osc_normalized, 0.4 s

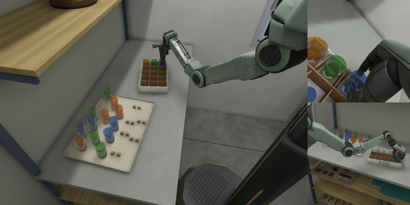R 786 -242 93, -1 -2 -100, 79 -61 0, 26, tips 20 25 149, 19 86 150, 8 54 76, -13 52 68. Base. Camera -2 673 817, 50 -52 -69, -72 -70 1

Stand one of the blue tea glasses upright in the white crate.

[0.001, -0.002, -0.081, 0.000, 0.000, 0.000, 0.81, -0.001, -0.019, 0.003, -0.005, 0.024, 0.003, 0.000, 0.000, 0.000, 0.000, 0.000, 0.000, 0.000, 0.000, 0.000]
